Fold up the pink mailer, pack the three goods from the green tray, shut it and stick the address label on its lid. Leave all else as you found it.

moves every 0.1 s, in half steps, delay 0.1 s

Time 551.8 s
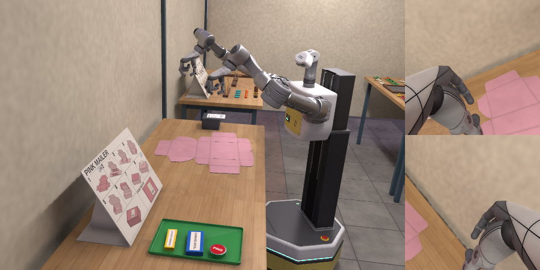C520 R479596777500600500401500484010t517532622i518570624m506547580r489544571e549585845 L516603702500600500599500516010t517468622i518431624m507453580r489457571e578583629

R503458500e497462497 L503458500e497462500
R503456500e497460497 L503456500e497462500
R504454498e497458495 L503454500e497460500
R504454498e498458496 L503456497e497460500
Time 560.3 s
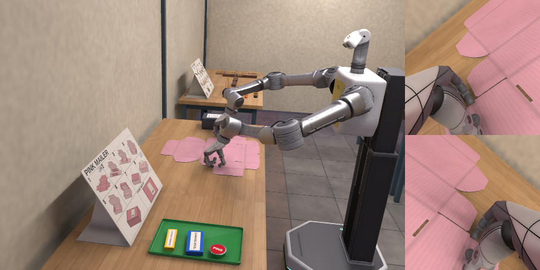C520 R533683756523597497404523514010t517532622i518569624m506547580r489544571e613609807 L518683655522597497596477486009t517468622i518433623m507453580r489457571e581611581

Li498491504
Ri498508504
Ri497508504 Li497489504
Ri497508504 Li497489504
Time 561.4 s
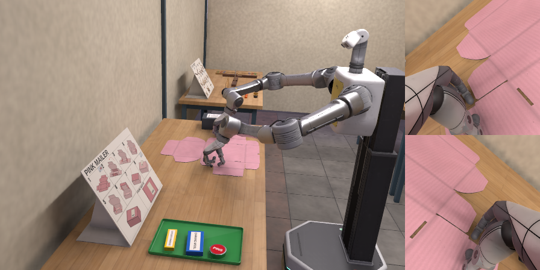C520 R532682756522598496403522514012t517532622i517573626m506547580r489544571e613608808 L517682656521598497597479486013t517468622i517425627m507453580r489457571e581610580

R491394492503500518500i501495497 L492396509502500517500i501507497
R495388491503500518500i501493497 L498388512502500520500i502510496e495454493
R495390491503500518500i501494498 L497388513502500520500e496450492
R493400492503500515500 L497400513503500515500i501504499
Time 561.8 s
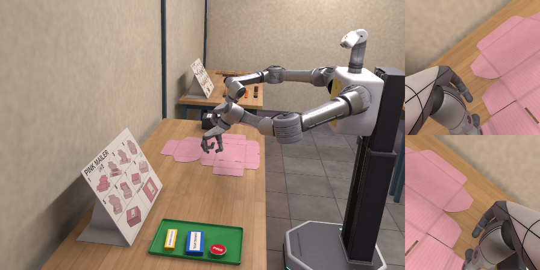C520 R528659755508600499401508514011t517532622i517572624m506547580r489544571e614595812 L514659658507600499599493486012t517468622i518428624m507453580r489457571e581599577

R493412492501500511500 L497412510501500511500
R496438492502500507500 L499438507
R501472496500500503500 L500470503
hold
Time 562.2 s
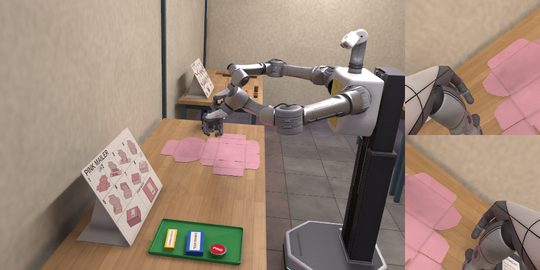C520 R526644754500600500401500514011t517532622i518571624m506547580r489544571e614589812 L513644660500600500599500486011t517468622i518430624m507453580r489457571e581594577

hold
hold
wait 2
R502500501
hold
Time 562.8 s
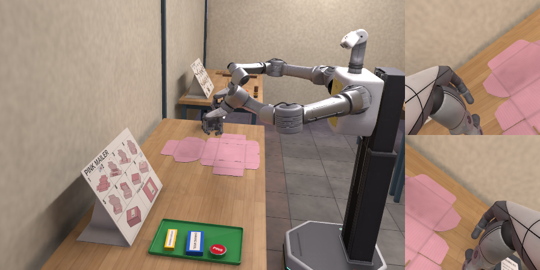C520 R526643754500600500401500514011t517532622i518571624m506547580r489544571e614589812 L513643660501600500599499486011t517468622i518430624m507453580r489457571e581593577

hold
hold
hold
R505500497
R508502493497502497500
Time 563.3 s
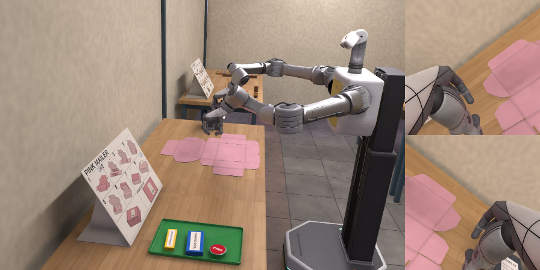C520 R526644754500600500401500514011t517532622i518571624m506547580r489544571e614589812 L513643660501600500599499486011t517468622i518430624m507453580r489457571e581593577

R511506486492502494500
R516510480486502492500
R520512472482502488500e498510499
R525512466477504484500e497504497
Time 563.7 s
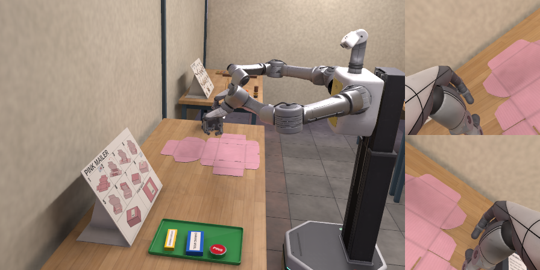C520 R529646749506599491402508516011t517532622i518571624m506547580r489544571e614590812 L513643660501600500599499486011t517468622i518430624m507453580r489457571e581593577

R530510460474504481500e495512493
R533510452468506479500e495518493
R534506448463508475500e495518493 L503498500502500501500
R536504446460510473500e495520493 L503502500
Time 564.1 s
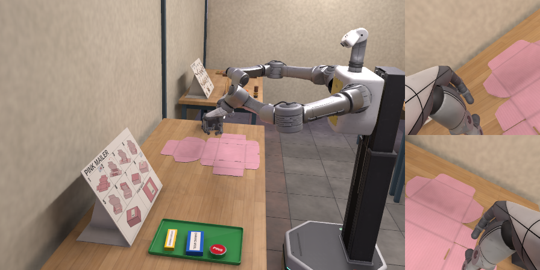C520 R537648739521593468405527516011t517532622i518571624m506547580r489544571e614593812 L513644660500600500599500486011t517468622i518430624m507453580r489457571e581593577

R536494442457512470500e495520493
R536488439454516468500e495522493
R531478440451518465500e497522495
R522468441446520462500e497520495
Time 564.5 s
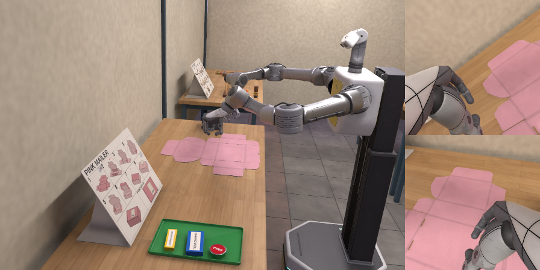C520 R543646727533575442414549514011t517532622i518571624m506547580r489544571e614595811 L512644660500600500599500486011t517468622i518430624m507453580r489457571e581594576

R516458446443522459500e498528493
R505450453443526456500e498528493
R493444461441530452500e498526493
R479442472439532451500e496530492
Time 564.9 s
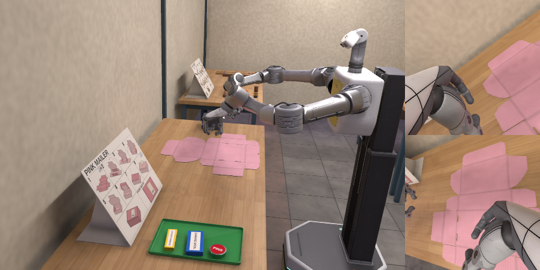C520 R546635714537534414435576502011t517532622i518571624m506547580r489544571e614599811 L513643660500600500599500486011t517468622i518430624m507453580r489457571e581593576

R463438488439534448500e501534493
R451440504439538445500e501536493
R436444515436540446500e503536493
R423452525436540449500e499532489
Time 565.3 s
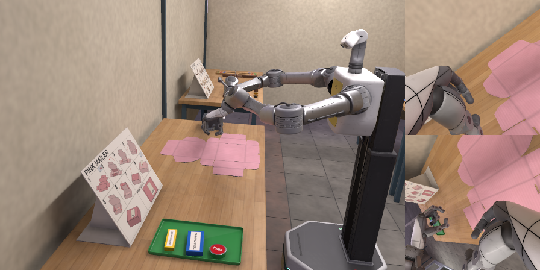C520 R533619712511475404469591473011t517532622i518571624m506547580r489544571e614606810 L512643660500600500599500486011t517468622i518430624m507453580r489457571e581593576

R415464529438542455500e496532486
R408480528445546463500e495536483
R405506526452550467500e494538479
R407536526462554464500e492536478
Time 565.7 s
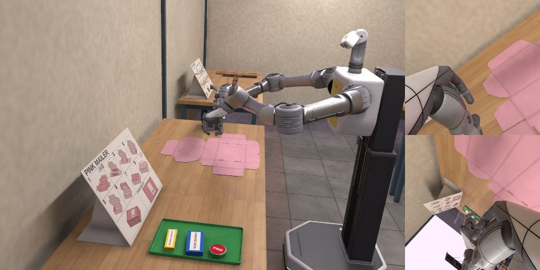C520 R515612718476444421481583447011t517532622i518571624m506547580r489544571e614610808 L513644660500600500599500486011t517468622i518430624m507453580r489457571e581594576

R416570525471552456500e493534477
R428604522480550445500e490534474
R437630514490548436500e482530468
R443624503503544433500e475518461
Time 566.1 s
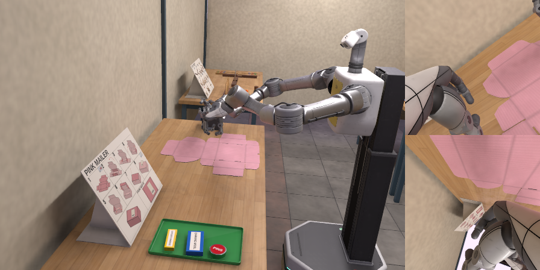C520 R495630725433447448488577438011t517532622i518571624m506547580r489544571e612617804 L513643660500600500599500486011t517468622i518430624m507453580r489457571e581593576

R450594495512540438500e467504455
R457558496517536444500e461490453
R466536501519534448500e459484452
R480528502517532447500e461482450
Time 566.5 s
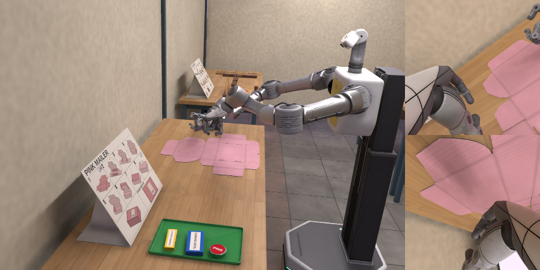C520 R482651726405490470508584446011t517532622i518571624m506547580r489544571e605618794 L512644660500600500599500486011t517468622i518430624m507453580r489457571e581594576

R492522514513536446500e462480451
R506520531502542443500e471486459
R519522556483552435500e483496471
R536528580461564427500e494506485
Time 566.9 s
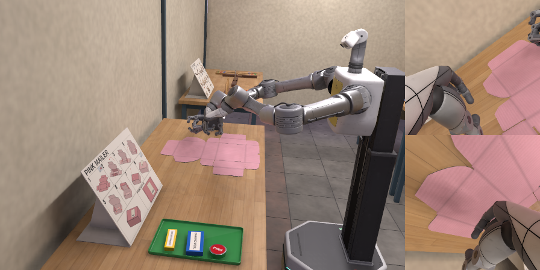C520 R482657731403525494524579444011t517532622i518571624m506547580r489544571e601616788 L512643660500600500599500486011t517468622i518430624m507453580r489457571e581593576

R553528584445570425500e503514497
R563524571441566427500e510516503
R568516555443558431500e509514505
R568506540446550436500e506512505
